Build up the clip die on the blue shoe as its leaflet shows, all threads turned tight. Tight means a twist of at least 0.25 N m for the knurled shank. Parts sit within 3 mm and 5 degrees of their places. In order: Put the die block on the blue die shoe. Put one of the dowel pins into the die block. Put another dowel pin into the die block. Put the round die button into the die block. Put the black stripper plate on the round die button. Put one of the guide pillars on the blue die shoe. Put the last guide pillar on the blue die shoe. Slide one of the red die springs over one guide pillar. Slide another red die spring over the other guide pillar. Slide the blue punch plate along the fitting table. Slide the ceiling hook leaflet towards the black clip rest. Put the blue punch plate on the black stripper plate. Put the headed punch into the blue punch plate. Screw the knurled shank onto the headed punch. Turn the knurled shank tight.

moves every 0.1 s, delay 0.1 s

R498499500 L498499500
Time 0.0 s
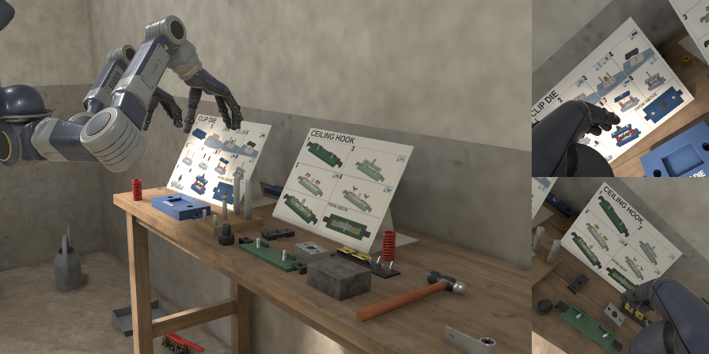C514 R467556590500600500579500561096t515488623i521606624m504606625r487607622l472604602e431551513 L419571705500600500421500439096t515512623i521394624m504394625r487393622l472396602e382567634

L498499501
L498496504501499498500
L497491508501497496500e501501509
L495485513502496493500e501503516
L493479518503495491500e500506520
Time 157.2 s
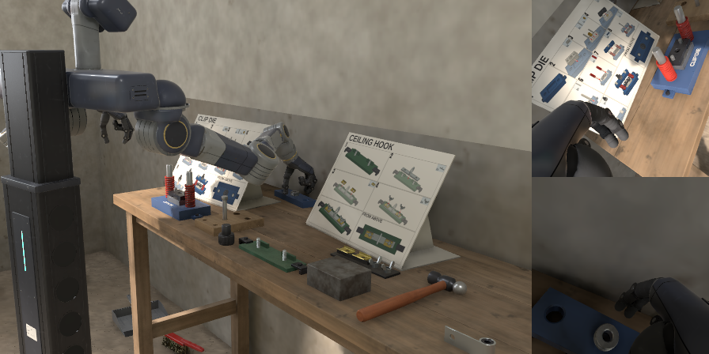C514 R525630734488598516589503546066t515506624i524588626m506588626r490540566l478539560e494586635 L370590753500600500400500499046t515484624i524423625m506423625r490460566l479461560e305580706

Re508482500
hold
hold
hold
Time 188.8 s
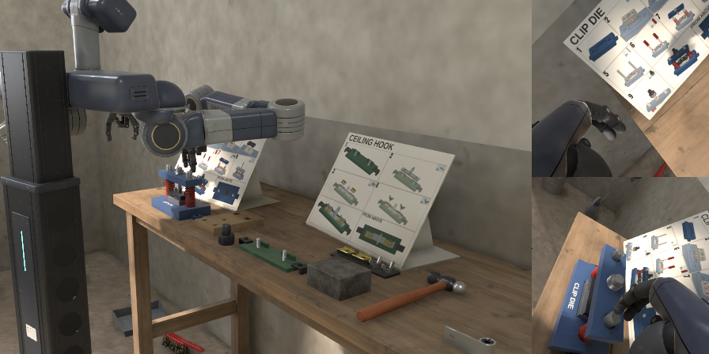C514 R444598682501600500466500594057t515511624i524583625m506583626r490540566l479539559e513554609 L372589766500600500410500457070t515496625i524411626m507411626r490460566l478461559e304576706

R511502479500483500500e505514471
R511501479500483500500e503514473
R510501478500482500500e501516476
R510501479499482500500e500517481
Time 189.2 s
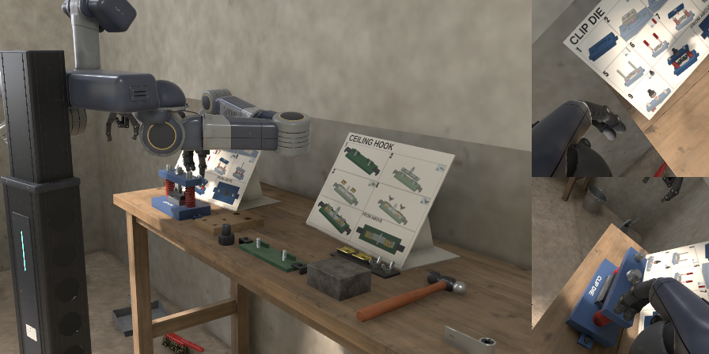C514 R449599673500600501442499582057t515511624i524583625m506583626r490540566l478539560e515561595 L372589766500600500410500457070t515496625i524411626m507411626r490460566l478461559e304576706

R511501480499482500500e499515484
R511502479500482500500e498513483
R510501479500483500500
R510501479500483500500
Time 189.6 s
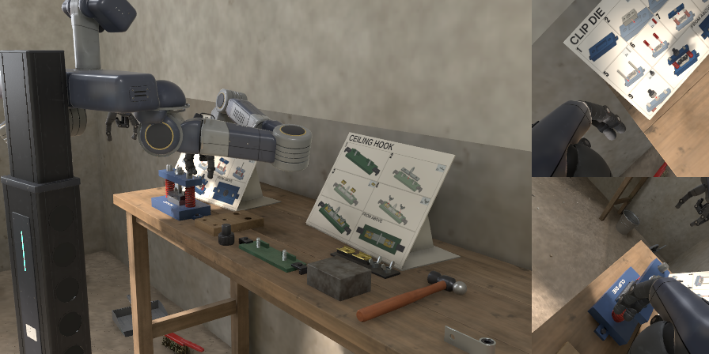C514 R453599664500600501422500563057t515511624i524583625m506583626r490540566l478539560e514568587 L372589766500600500410500457070t515496625i524411626m507411626r490460566l478461559e304576706

R510501480500482500500
R510501480499482500500
R510501480499482500500
R510501479500483500500e498502493
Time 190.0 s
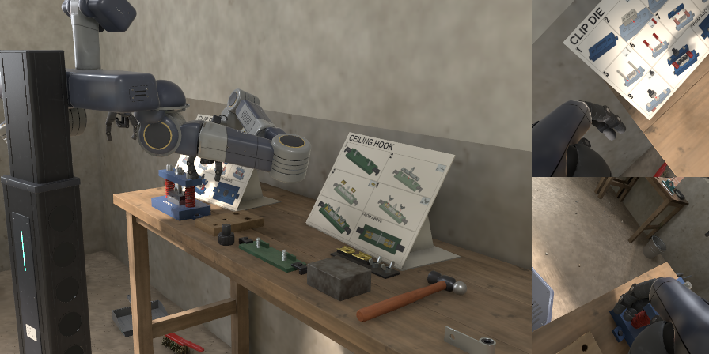C514 R458600655500600500408499540057t515511624i524583625m506583626r490540566l478539560e513573582 L372589766500600500410500457070t515496625i524411626m507411626r490460566l478461559e304576706

R510501479500483499500
R511501479500483499500
R511501479499483500500
R510502478499482500500
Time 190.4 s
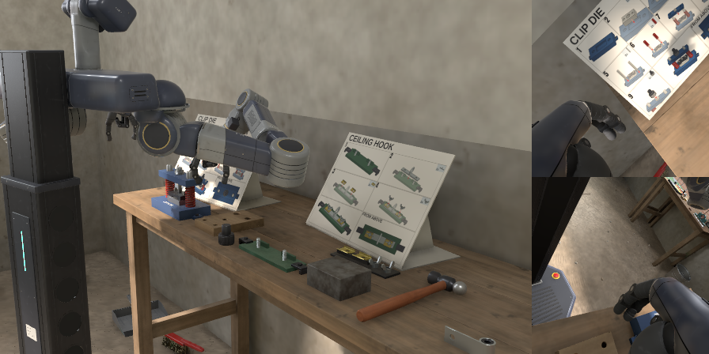C514 R463600646500600501401500514057t515511624i524583625m506583626r490540566l478539560e512575578 L372589766500600500410500457070t515496625i524411626m507411626r490460566l478461559e304576706

R510502478500482500500e499499495
R511503479500483499500e500492493
R511505478499483499500e501485490
R511508478499483500500e500485490
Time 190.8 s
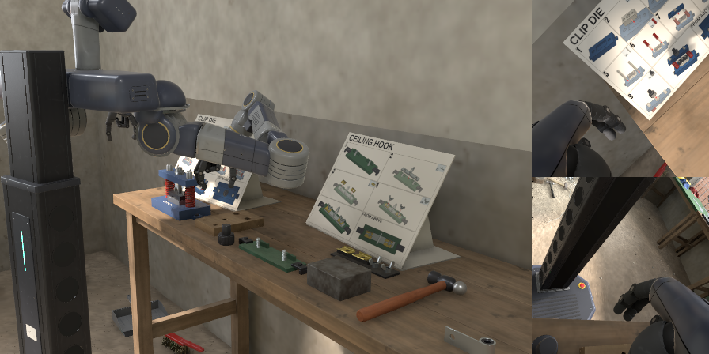C514 R468602637500600501401500487057t515511624i524583625m506583626r490540566l478539560e512575575 L372589766500600500410500457070t515496625i524411626m507411626r490460566l478461559e304576706

R510512480500482500500e500486490
R509516482500482500500e500487493
R507521485500483500500e500486498
R505525488500483499500e502483501
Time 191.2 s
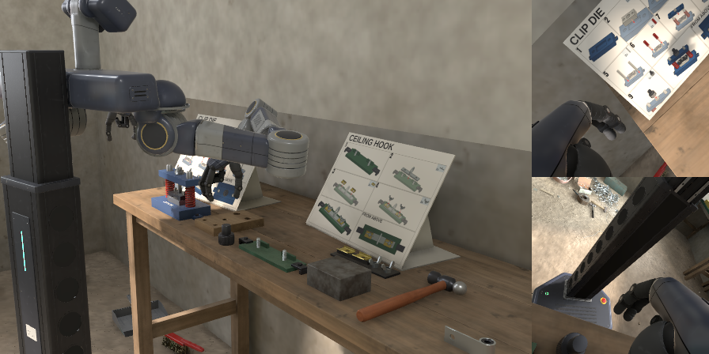C514 R472608629500600500408500461057t515511624i524583625m506583626r490540566l478539560e512568571 L372589766500600500410500457070t515496625i524411626m507411626r490460566l478461559e304576706

R503527492500485499500e503485506
R502524495500488500500e503490507
R501514498500493500500e502494507
hold
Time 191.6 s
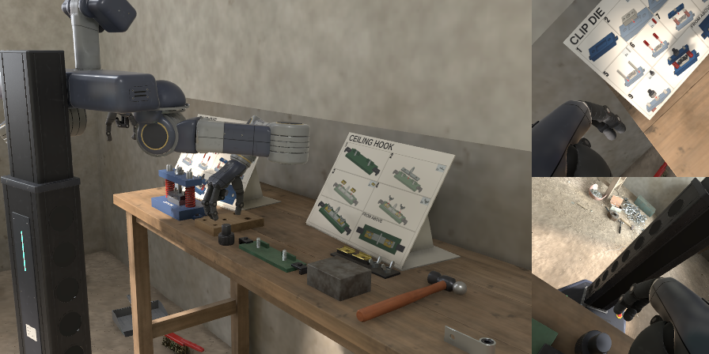C514 R473619626500600500418500442057t515511624i524583625m506583626r490540566l478539560e513562572 L372589766500600500410500457070t515496625i524411626m507411626r490460566l478461559e304576706

R499500499
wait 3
R500500499
R500500500
hold
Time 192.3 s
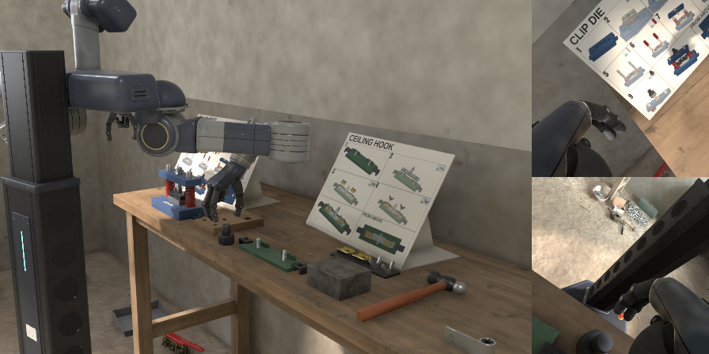C514 R473620626500600500419500442057t515511624i524583625m506583626r490540566l478539560e513562573 L372589766500600500410500457070t515496625i524411626m507411626r490460566l478461559e304576706

R500500499
hold
hold
R500511498
R500522498
